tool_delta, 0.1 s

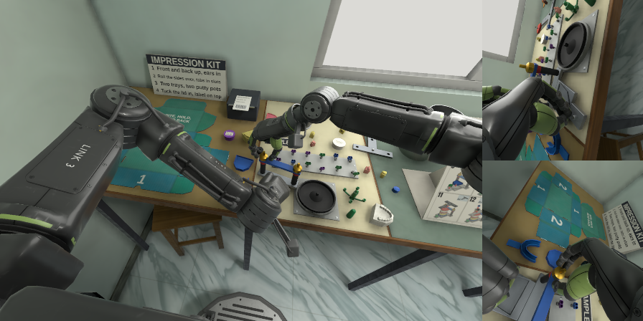R 67 467 408, 1 100 0, -90 1 43, 26, tips 15 26 125, 24 68 126, 6 68 126, -10 41 64, -22 39 59. L 68 536 300, -26 90 34, -76 2 -65, 0, tips 11 -39 122, 22 -43 121, 7 -52 124, -10 -41 61, -22 -40 55. Base. Camera 563, 0 77 64, 100 0 0

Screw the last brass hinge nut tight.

R499501500499500461499t499500500i500500500m500499500r500500500l501500500 L503504510499500501500t502497499i504489505m500501500r500500500l501500500 B500500500
